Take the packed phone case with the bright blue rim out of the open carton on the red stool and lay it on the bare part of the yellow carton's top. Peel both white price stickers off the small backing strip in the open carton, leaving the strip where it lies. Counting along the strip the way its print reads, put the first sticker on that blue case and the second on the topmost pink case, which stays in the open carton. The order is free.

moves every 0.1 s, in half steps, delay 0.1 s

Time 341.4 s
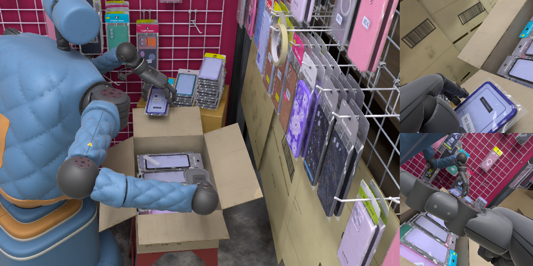C537 R505737492498593538494462592043t625511537i528600625m506541565r487537559e440679440 L473745623508599514402505518086t516505623i528400626m506404624r486457556e391740657

Lt502488502i501501500m499508501e502512484
L498496499
hold
hold
L498498499
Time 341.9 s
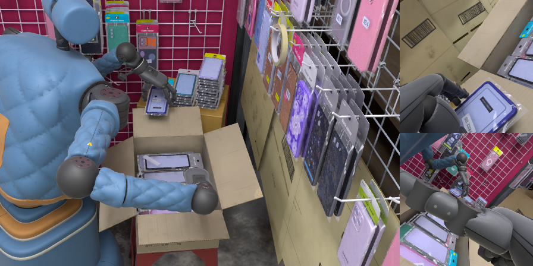C537 R505738492498593538494462592043t625511537i528600625m506541565r487537559e440679440 L473745623508599514402505518086t517505623i528401626m506404625r486457556e391742654

Le501508488
L498496499t500487502i501500500m499507500e506528460
L498496499e510542437
Le512542424
Le513536421
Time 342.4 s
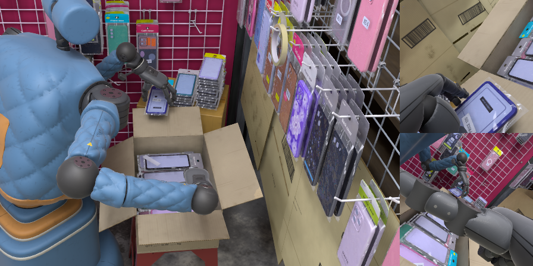C537 R505738492498593538494462592043t625511537i528600625m506541565r487537559e440679440 L473745623508599513402505518086t517505623i528401626m506404625r486457556e392748646

Le513528421
Lt499487501i501500500e515522419
R498498499 Li501500500m499508500e515516417
Li501501500m499508500e513510435
L498498501i501501500m499508500
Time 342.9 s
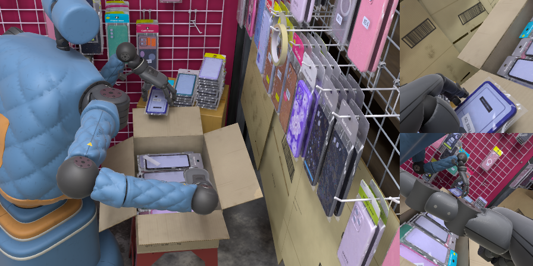C537 R505738492498593538494462592043t625511537i528600625m506541565r487537559e440679440 L473745623508599513402506518086t515505623i528400625m506404625r486457556e396756620

Lt501488502i501501500m499508500
Li501500500m499508500
Li501500500m499508500
Lt501487502i501500500m499508500
L491496520i501500500m499508500e493498525
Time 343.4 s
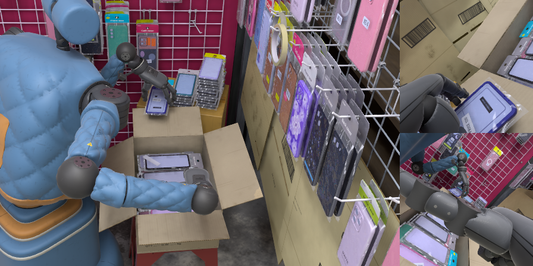C537 R505738492498593538494462592043t625511537i528600625m506541565r487537559e440679440 L473745623508599514402505518086t516505623i528401626m506404625r486457556e396756619

L481496551501498502500i501500500m499508500e481494563
L475498570i501501500m499508500e471490586
L475498570i501501500e465488588
L481496549i501501500e474490561
L491496518i501500500m499508500
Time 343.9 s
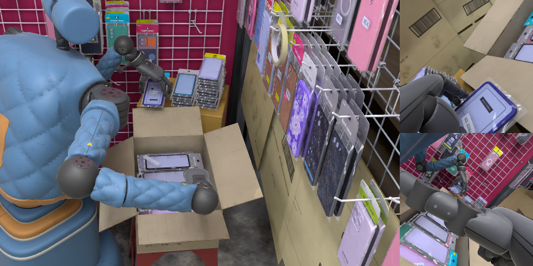C537 R505738492498593538494462592043t625511537i528600625m506541565r487537559e440679440 L468745638507599514402504518086t516505623i528401626m506404625r486457556e389753638

Li501500500m499508500
Li501500500m499508500
Li501500500m499508500
L496498507i501500500m499508500
L492498516i501501500m499508500e488494522
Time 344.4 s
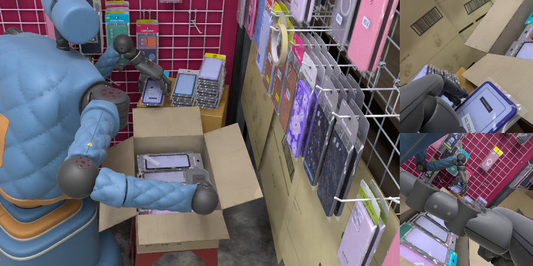C537 R505738492498593538494462592043t625511537i528600625m506541565r487537559e440679440 L468745639507599514402504518086t516505623i528400626m506404625r486457556e389753639

L492496516i501501500
Li501501500
Li501500500m499508500
Li501500500m499508500
Li501500500m499508500
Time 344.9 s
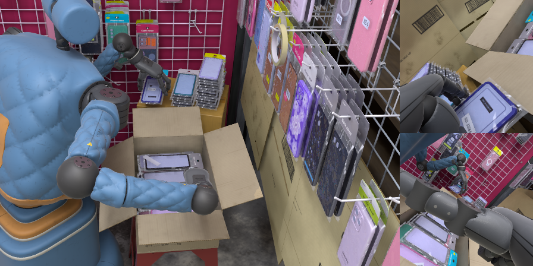C537 R505738492498593538494462592043t625511537i528600625m506541565r487537559e440679440 L467745641507599514402504517086t516505623i528401626m506404625r486457556e387753642

Li501500500m499508500e504504493
Li501501500m499508500e509508480
Li501501500m499508500
Li501501500m499508500
Li501500500m499508500
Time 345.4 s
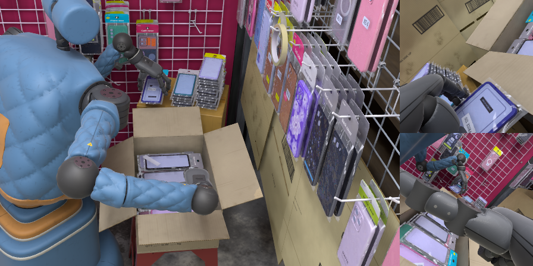C537 R505738492498593538494462592043t625511537i528600625m506541565r487537559e440680440 L467745641507599514402504517086t516505623i528401626m506404625r486457556e389754639

Li501500500m499508500
L498498499i501500500m499508500
Li501500500m499508500
Li501500500m499508500e502502492
Li501501500m499508500e509506475
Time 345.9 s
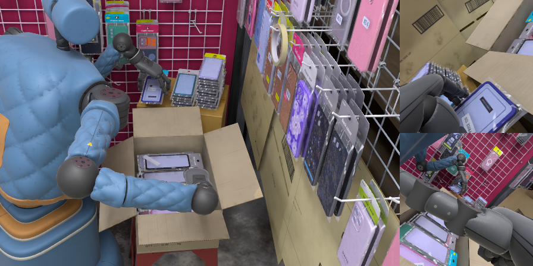C537 R505738492498593538494462592043t625511537i528600625m506541565r487537559e440679440 L467745641507599515402504517086t516505623i528400626m506404625r486457556e389754639

Li501501500m499508499e516508463
Li501501500m499508500e515506465
L498498501i502500500m499508500
Li502500500m499508500
Li502500500m499508500
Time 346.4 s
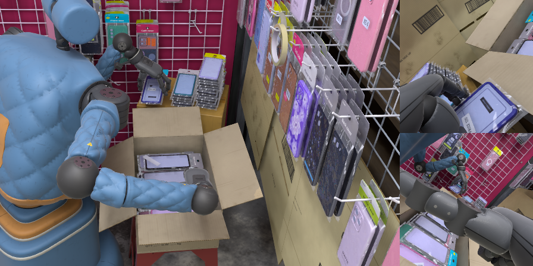C537 R505738492498593538494462592043t625511537i528600625m506541565r487537559e440679440 L467745641507599514402504518086t516505623i528401626m506404625r486457556e391755632

Li501500500m499508500
Li501500500m499508500
Li501501500m499508500
L494500515i501501500m499508500e494498517
L489502532498500501500i501501500m499508500e482494539
L489514534496500501500t501487502i502500500m499508500e472496542
L493528525496500499500i502500500m499508500e464502536
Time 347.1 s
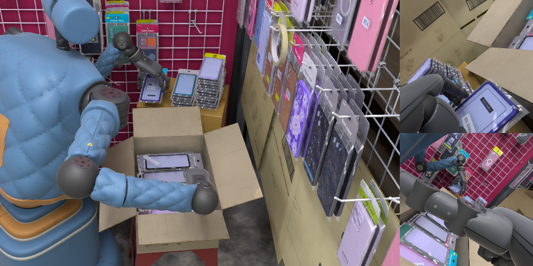C537 R505738492498593538494462592043t625511537i528600625m506541565r487537559e440679440 L466746646506599513402504517086t516505623i528401626m506404625r486457556e389755636

L496536515i502500500m499508500e461504529
L496536507498500499500i502500500m499508500e465502524
L498524499i502501500m499508500e478502513
Li502501500m499508500
Li502501500m499508500
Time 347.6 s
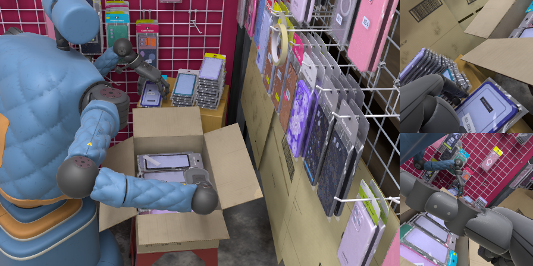C537 R505738492498593538494462592043t625511537i528600625m506541565r487537559e440680440 L465755649506599511402504517086t516505624i528401626m506404625r486457556e380755643

Li502500500m499508500
Li502500500m499508500
L498504501i502500500m499508500
L499514504502500501500i502500500m499508500e487498511
L501518504i502501500m499508500e483496516
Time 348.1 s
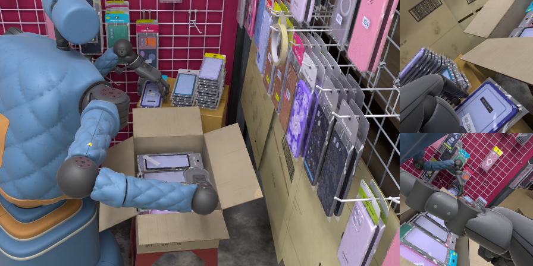C537 R505738492498593538494462592043t625511537i528600625m506541565r487537559e440680440 L465756649506599512402504517086t516505624i528401626m506404625r486457556e380756643

L503516505502500499500t501488501i502501500m499508500e486496515
L501512504505500497500i502501500m499508500e486496513
L500508506i502500500m499508500e488496513
L499504504t500492501i501500500m499503500e493496511
Lt500495501i501499500m499502500r500501502
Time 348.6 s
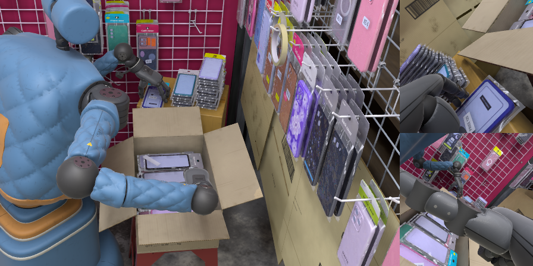C537 R505738492498593538494462592043t625511537i528600625m506541565r487537559e440679440 L466760650507599514402505518082t516502624i528401626m506407625r486457556e376754647

hold
Li501500500m499502500r500501503
Lt500494501i501502500
Li501502500r500501502e506510483
Li501502500e516518463
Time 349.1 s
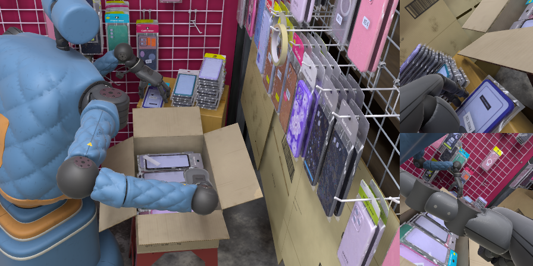C537 R505738492498593538494462592043t625511537i528600625m506541565r487537559e440679440 L466760650507599514402505517082t516502624i528400625m506406625r487458559e376755647

Li501501500e521520452
Li501501501e518516455
Li501502501
Li501502501
Li501502500
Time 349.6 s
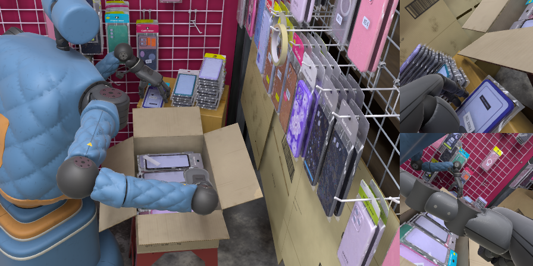C537 R505738492498593538494462592043t625511537i528600625m506541565r487537559e440679440 L466760650507599514402505517082t516502624i528400625m506406625r487459560e379758639

Li501502500
Li501501500
Li501500500
L497502503501500502500i501500500
L498500506503500503500i501500500e499494512
L498500508506500502500i501500500e494492521
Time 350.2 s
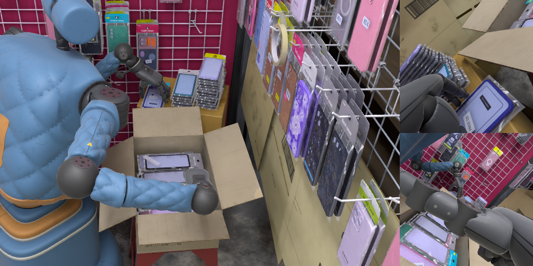C537 R505738492498593538494462592043t625511537i528600625m506541565r487537559e440679440 L467760651507599515402504518082t516502624i528401626m506406625r487459560e379758639

L499500512508500500500i501500500e490492522
L498500516511500499500i501500500e490492522
L498500516511500499500i501501500e490492522
L500500515509500498500i501501500e490490522
L500500515509500498500i501501500e491490520
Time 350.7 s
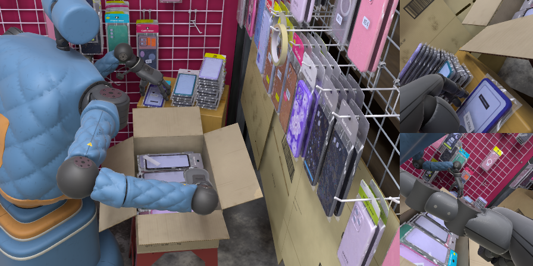C537 R505738492498593538494462592043t625511537i528600625m506541565r487537559e440680440 L467759655509597523402504518081t516501624i528400625m506407625r487459560e377756645

L499500512506500500500i501501500e494494515
L498500508504500501500i501501500
Li501501500
L498502501502500501500i501501500
Li501501500
